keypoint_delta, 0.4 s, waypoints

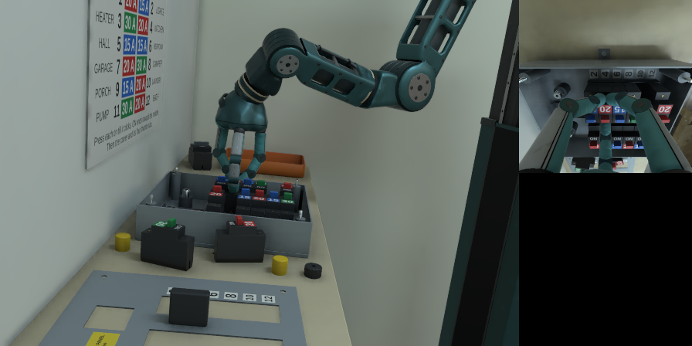R -21 229 920, -1 100 -2, 84 -1 -54, 27, tips 0 -9 152, 8 5 152, -42 24 153. Base. Camera 300, 2 23 97, 100 -10 0

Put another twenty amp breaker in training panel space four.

R500496498513499495489499510t500500500i499500500m514492498
